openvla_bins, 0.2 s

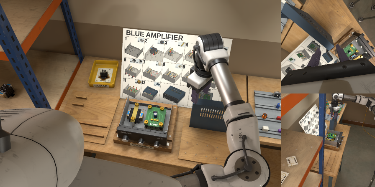R 206 5 973, 4 63 78, -71 56 -42, 50. Base. Camera 961, -4 -63 -77

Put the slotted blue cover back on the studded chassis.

145 130 124 125 85 77 116 128 128 128
